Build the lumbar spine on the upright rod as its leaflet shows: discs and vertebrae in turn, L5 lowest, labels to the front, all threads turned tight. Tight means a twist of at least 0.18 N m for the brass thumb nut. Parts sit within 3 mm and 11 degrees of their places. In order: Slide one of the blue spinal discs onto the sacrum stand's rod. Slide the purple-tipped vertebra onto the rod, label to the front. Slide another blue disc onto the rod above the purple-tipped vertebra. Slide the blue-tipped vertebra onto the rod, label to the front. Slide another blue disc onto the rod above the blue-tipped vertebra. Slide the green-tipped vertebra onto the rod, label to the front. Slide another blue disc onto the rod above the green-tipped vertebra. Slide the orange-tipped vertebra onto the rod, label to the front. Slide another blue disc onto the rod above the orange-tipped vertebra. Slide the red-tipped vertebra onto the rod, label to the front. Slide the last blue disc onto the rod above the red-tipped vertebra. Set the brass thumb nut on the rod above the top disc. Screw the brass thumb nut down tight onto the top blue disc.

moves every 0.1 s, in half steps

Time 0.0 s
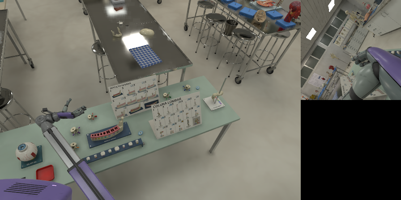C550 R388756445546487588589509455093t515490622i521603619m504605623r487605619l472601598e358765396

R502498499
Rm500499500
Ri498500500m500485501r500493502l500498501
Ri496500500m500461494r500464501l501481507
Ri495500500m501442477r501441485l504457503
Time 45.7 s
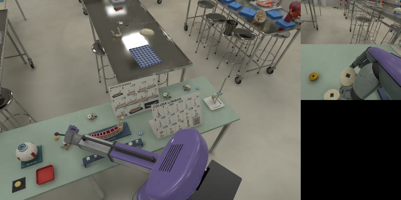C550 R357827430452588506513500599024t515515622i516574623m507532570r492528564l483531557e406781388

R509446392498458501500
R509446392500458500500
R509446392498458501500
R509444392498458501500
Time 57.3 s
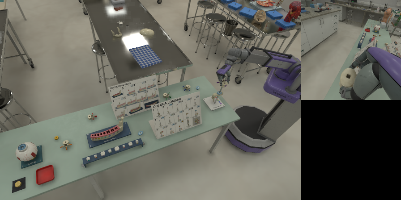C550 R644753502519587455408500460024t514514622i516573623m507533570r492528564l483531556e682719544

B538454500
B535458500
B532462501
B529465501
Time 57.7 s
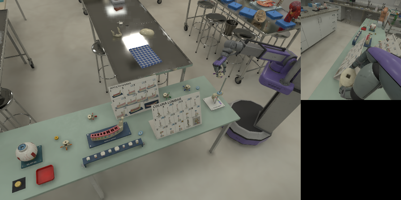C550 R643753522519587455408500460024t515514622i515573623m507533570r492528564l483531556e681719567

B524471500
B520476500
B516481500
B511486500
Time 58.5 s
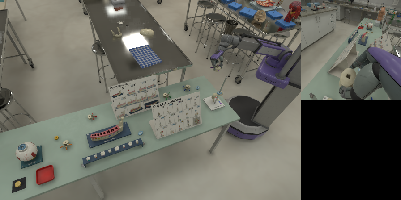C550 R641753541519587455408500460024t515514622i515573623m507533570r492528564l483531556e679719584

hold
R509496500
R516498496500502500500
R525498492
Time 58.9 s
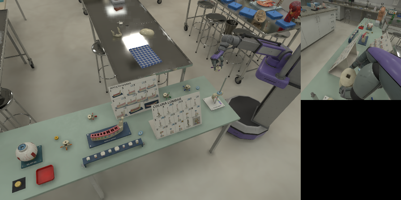C550 R643753541519587455408500460024t515514622i515573623m507533570r492528564l483531556e681719584

R529498491500502500500
R528496492500502500500
R522496495
hold
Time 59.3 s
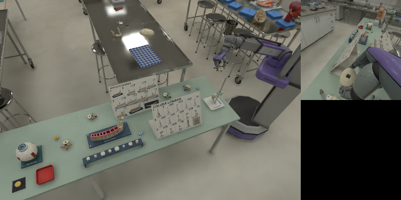C550 R647753539518587455408500462024t515514622i515573623m507533570r492528564l483531556e685719582

R506498499
hold
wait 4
R502496504
hold
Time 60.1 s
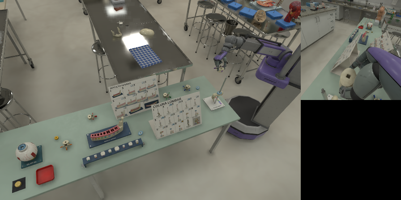C550 R648753539519587455408500462024t515514622i515573623m507533570r492528564l483531556e686719582

hold
hold
R511500494501500502500
R524502485504498503500
R545506470505494504500
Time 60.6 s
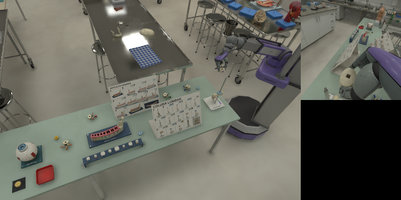C550 R649753538518588456408499461024t515514622i515573623m507533570r492528564l483531556e688719581

R560508460505492504500
R558512461505492504500
R547516469505494504500
R527516482504496503500
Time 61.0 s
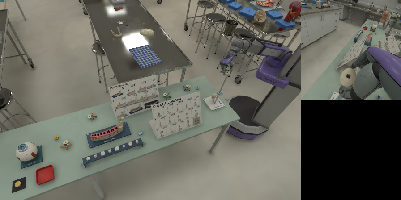C550 R659756531517590460410498457024t515514622i515573623m507533570r492528564l483531556e696721575

R513512491
hold
hold
R502498504
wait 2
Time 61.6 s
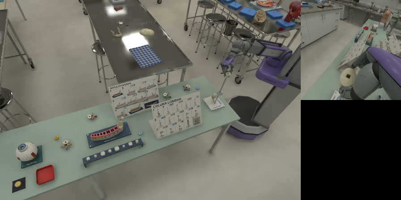C550 R661758529517590460410498456024t515514622i515573623m507533570r492528564l483531556e698722573

R501500502
R501504502
R501510502
R502514504
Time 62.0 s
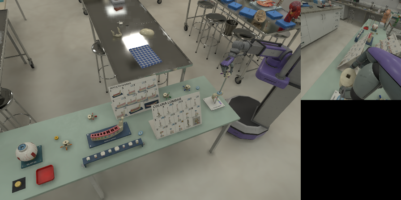C550 R661759529517590461410498456024t515514622i515573623m507533570r492528564l483531556e698723573

R502518504
R501522502
R503532501
R503544501
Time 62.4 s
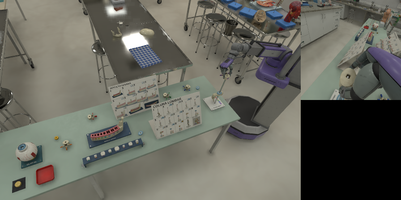C550 R661764530517590460410498456024t516514622i515573623m507533570r492528564l483531556e698727574

R501562502
R501574502
R501580502
R501582502
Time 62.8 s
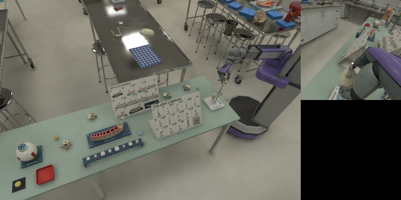C550 R661779529518590460410498456024t516514622i515573623m507533570r492528564l483531556e698739574

R501584502
R501584502
R501584502
R501580502
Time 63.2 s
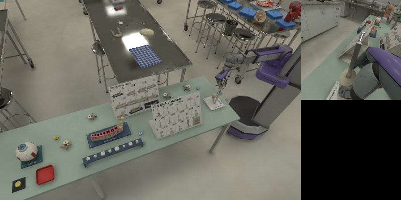C550 R661795529518590460410498456024t516514622i515573623m507533570r492528564l483531556e699752574

R501572502
R501560502
R501540502
R501520502t500519496i502483497
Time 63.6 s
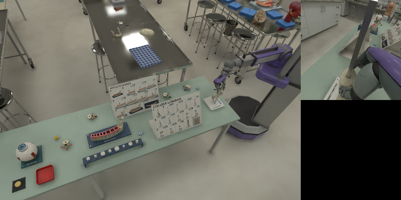C550 R661806529518590460410498456024t516514622i515573623m507533570r492528564l483531556e699763574

R501506502t500506499i501494499r500500499
R501502502t500499500i500501500r500499500
R501502502r499500500
Rt500499500r499500500
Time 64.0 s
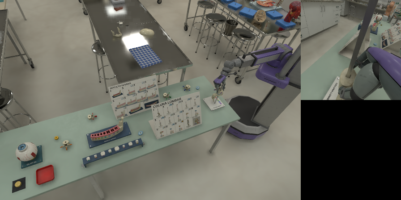C550 R661807530517590460410498456026t517512623i515575623m507533570r492528564l483531556e699764574

Rt500499500i500501500r500501500
Rt500497500i500502500r500500499
Rt499494500i500509500m500500504r500500503l500499503
Rt499492499i500511499m500501510r500500503l499500505
Rt499493499i500511499m500502511r499502509l499501510
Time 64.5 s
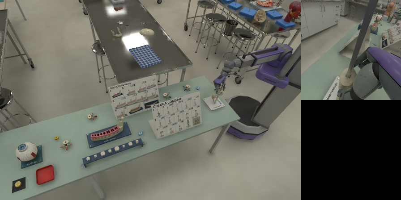C550 R661807530517590461410498456036t516507622i515583623m507533573r492528567l483530558e699764574

Rt499497499m499502511l500501507
Rt499501500m499503508r500501505l500501504
R501494502t500503500r500501503l500500505
R501484502m500502503r500501503
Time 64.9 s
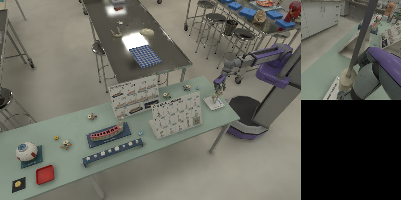C550 R661807530517590461410498456043t515504622i515589622m506535584r492530574l482531565e699764574

R497470511l500500504
R491456523r500501502l500501502
R477448542500496500500m500500501l500501502
R460450557497492499500
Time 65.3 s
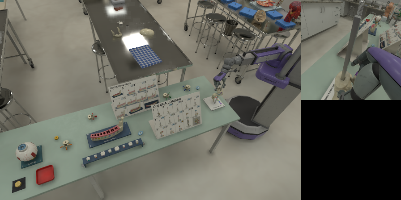C550 R659800533517590461410498456041t515506622i515589622m506536586r492531578l482532569e697758577

R440464567496488497500t500502500i500497500
R429488566493486495500t500504500i500496500
R422516554489490492500
R423548538488502490500
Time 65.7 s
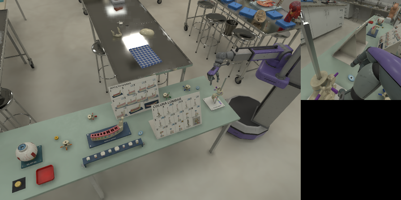C550 R646797545523588458414499449037t515509622i515585622m506536587r492531578l482532570e681756589

R428574522486512490500
R430592514486520490500
R433598510484524490500
R435600509484526490500
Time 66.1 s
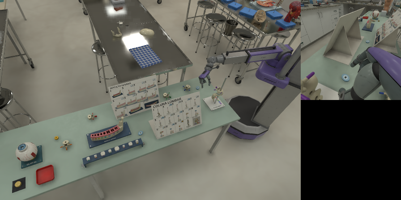C550 R632812548525582448409501458036t516510622i515585622m506536587r492531578l482532570e669772593

R437596508484526490500
R440592506485524492500
R449578506486522494500
R464556505489516497500
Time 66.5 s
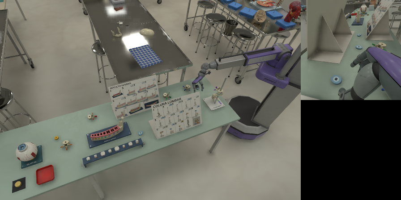C550 R620830549521574436404503472036t515510622i515585622m506536587r492531578l482532570e661790595

R479532504495510498500
hold
hold
R503498501500502500500
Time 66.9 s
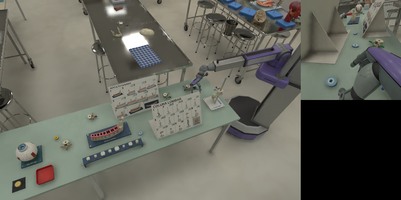C550 R617834549519572433403503476036t515510622i515585622m506536587r492531578l482532570e659795596

hold
hold
R503502489
R508508476500498500500
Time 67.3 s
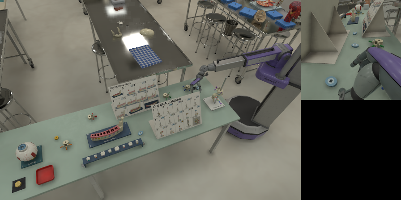C550 R617834549519572433403503476036t515510622i515585622m506536587r492531578l482532570e659795595

R510520454
R513528439498496501500
R517538428498496501500
R515542434501496502500
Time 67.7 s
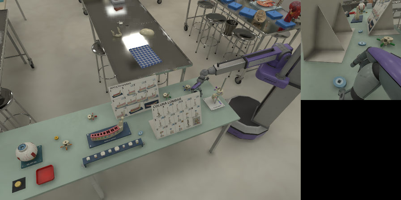C550 R619840538520572433403503474036t515510622i515585622m506536587r492531578l482532570e660800587

R512542449501496502500
R507538469
R506532486
R504524495
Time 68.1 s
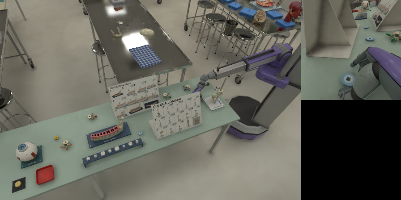C550 R621848531521572434404502472036t515510622i515585622m506536587r492531578l482532570e660807580

R503514501500500500500
R501506502
R501502502
hold
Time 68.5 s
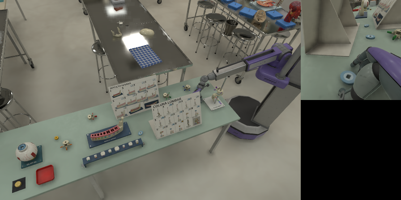C550 R621850531521572434404502472036t515510622i515585622m506536587r492531578l482532570e660809580

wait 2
Rt500499501i500491501
Rt500501500i500489500
Ri500490500
Rt500503500i500496500
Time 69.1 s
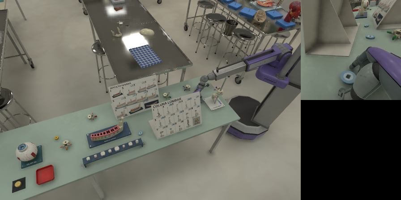C550 R621850531521572434404502472030t515510622i515576623m506536587r492531578l482532570e660809580

Rt500504500i500496500
hold
Rt500505500
Rt499505500i499497500
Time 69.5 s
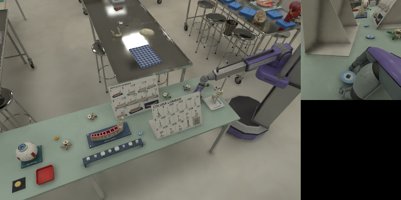C550 R621850531521572434404502472025t516514622i516573623m506536587r492531578l482532570e660809580

hold
Rt499504500i499497500
Rt500503500i500495500
Rt500505500i500495500
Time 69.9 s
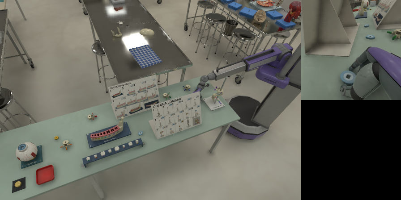C550 R621850531521572434404502472020t515518622i515571623m506536587r492531578l482532570e660809580

Rt500505500i501494500
Rt499505500i500494500
Rt499501500i500498500
Rt499506498i500495499m500499498r500499498l501500499
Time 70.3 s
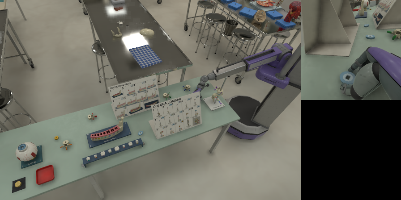C550 R621850531521572434404503472015t516521623i515566623m506536587r492531578l482532570e660809580

Rt500509498i501492499m500498496r500499496l502499496
Rm500498496
Rt500507499m500498496r500499496l502499496
Rt500505499i501495499m500498496r500499496l501500497
Rm500499496r500499496
